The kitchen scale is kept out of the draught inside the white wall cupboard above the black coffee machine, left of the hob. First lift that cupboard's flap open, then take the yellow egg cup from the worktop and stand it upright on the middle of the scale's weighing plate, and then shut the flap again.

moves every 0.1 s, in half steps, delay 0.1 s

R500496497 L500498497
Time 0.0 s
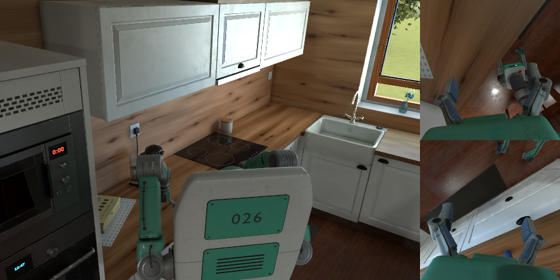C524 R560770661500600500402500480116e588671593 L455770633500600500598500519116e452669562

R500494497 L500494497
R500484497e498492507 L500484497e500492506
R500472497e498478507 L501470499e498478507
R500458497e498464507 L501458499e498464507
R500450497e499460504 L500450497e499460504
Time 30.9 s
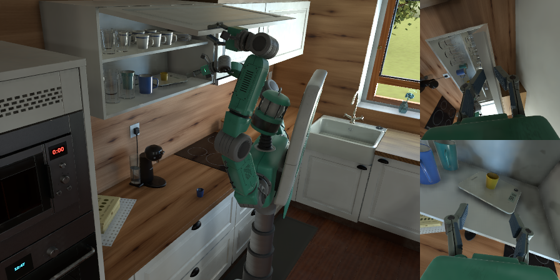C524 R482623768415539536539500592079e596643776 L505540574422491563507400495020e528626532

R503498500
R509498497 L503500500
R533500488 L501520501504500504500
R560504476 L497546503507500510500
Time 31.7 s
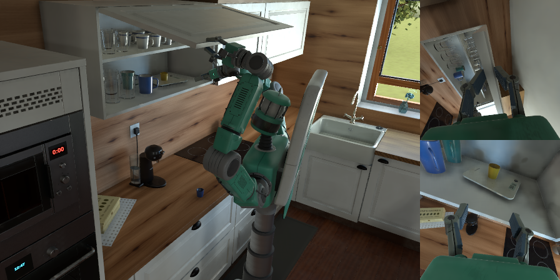C524 R495628763415539536539500592080e604648781 L503553575424478561518402488020e517641518

R508614509 L467614523512500521500e466620433
R503616511 L461612526512500521500e483618436
R500614511 L456610529512500521500e494612445
R497612511 L453606532512500521500
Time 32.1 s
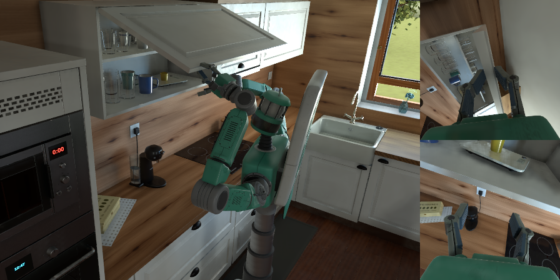C524 R498651764415539536539500592080e609660789 L497576579429459558534409477020e510665504

R496614513 L446604536512500521500
R496614513 L440600539511500520500
R496608510 L438592540511498520500
R493602510 L437586541511498517500
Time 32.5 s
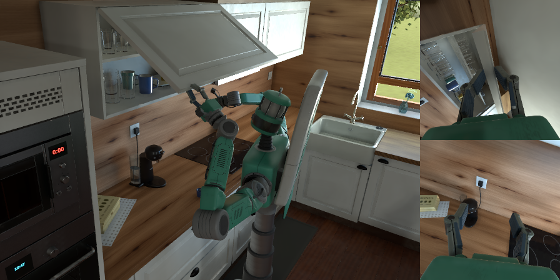C524 R497674766415539536539500592080e611670794 L488597585438442553549419468020e512685495

R493590510 L434578541511498517500
R496576510 L431574544511498517500
R498560507 L429570544511498517500
R497542506 L423570550511498520500
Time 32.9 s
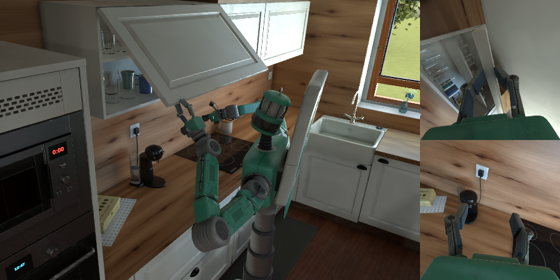C524 R496693768415539536539500592080e612678796 L476614593447429546560430461020e511692494

R497530503 L416568554512498521500
L408566558512498521500
L406560558514498520500e413520568
L404552559515498521500e410526579
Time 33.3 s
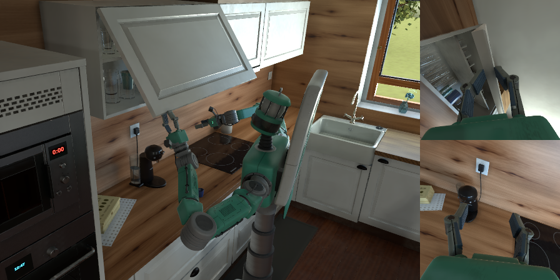C524 R496700768415539536539500592080e611680797 L462629603459417539569444454020e499695502

L403546561515498521500e412528588
L400538560515498521500
R501500501 L400532560515498521500
L400526560517498523500
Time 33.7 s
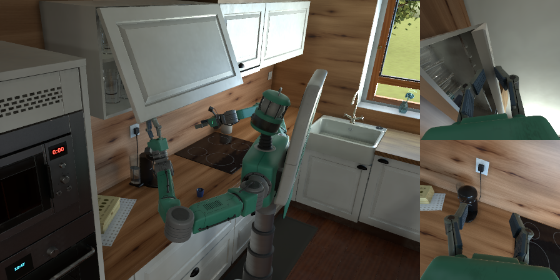C524 R496700768415539536539500592080e611680797 L441642617476407529578464449020e478702524

L400518560515498521500
L400512560515498521500
L403506558515498521500e452516643
L413500551515498519500e466510638
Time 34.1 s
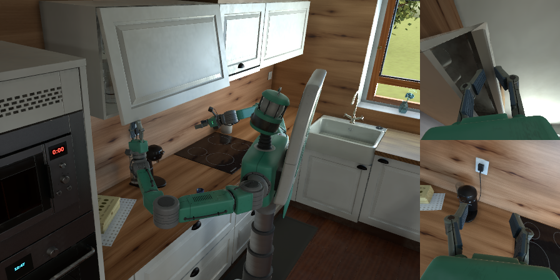C524 R495701769415539536539500592080e612680797 L423648629490402520582481446020e469704543

L427494540513498513500
L447490529510498510500
L462488518507498507500
L476486509506498506500
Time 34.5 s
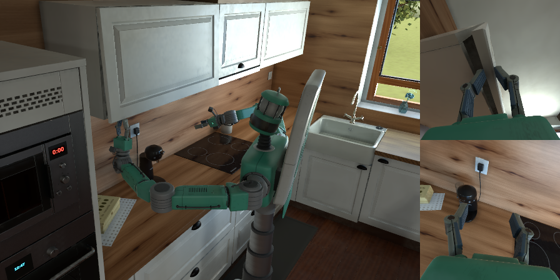C524 R495701769415539536539500592080e612681797 L407650640503401511583496445020e464705573

L486484503504498504500
L494484497
L499492493501498501530
hold
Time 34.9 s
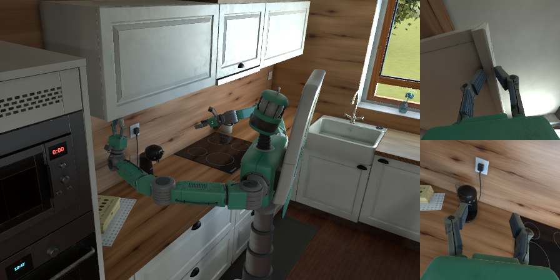C524 R495701769415539536539500592079e612681797 L403650642506401509584500445020e464704579

hold
hold
hold
hold
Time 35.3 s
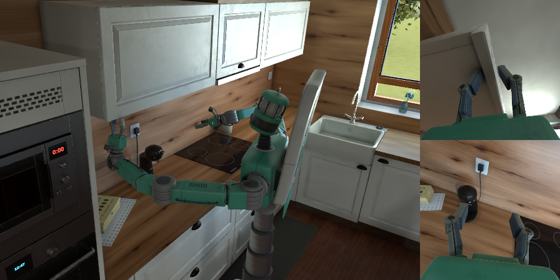C524 R496700769415539536539500592080e612680797 L403649641506401509584500445045e464704579

L503506500
L503528500
L507552496
L514570489
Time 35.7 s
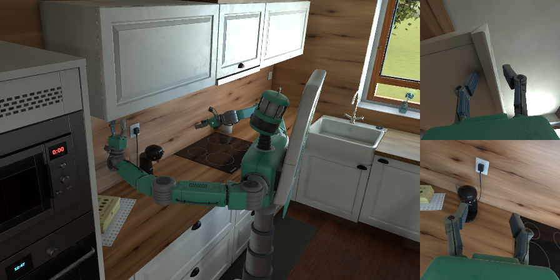C524 R496701769415539536539500592080e612681797 L403653642506401509584500446050e464706579

L524572482e502546479
L533558477
L534538475
L523516483
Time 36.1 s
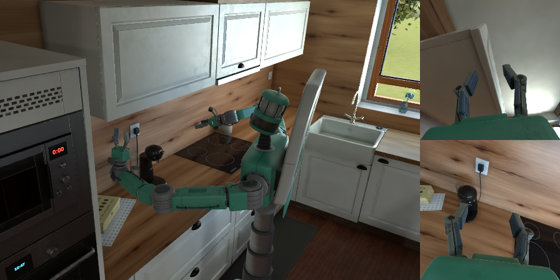C524 R495700769415539536539500592080e612680797 L407666639505401509584500446050e464713574

L510502493
L503496497
hold
hold
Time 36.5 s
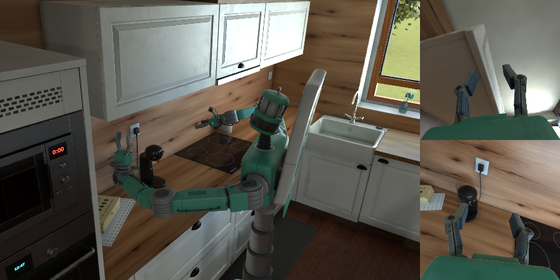C524 R496701769415539536539500592080e612680797 L409668638506401509584500446050e464714570

hold
R500494494 L501496496
R500494494
R500494494 L500498497
hold
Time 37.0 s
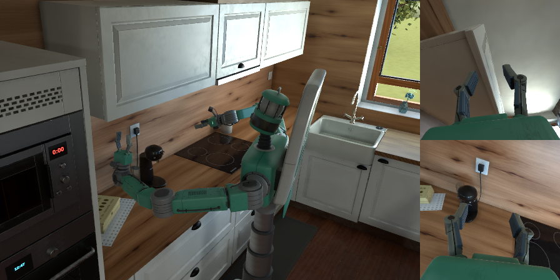C524 R495700768415539536539500592080e611680797 L409668638506401509584500446050e464714570

L501498496
hold
hold
hold
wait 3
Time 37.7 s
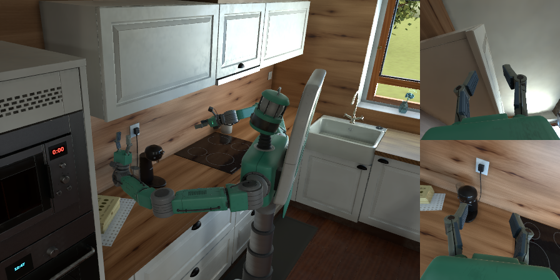C524 R495700768415539536539500592080e611680797 L409668638506401509584500446050e464714571

hold
hold
hold
hold
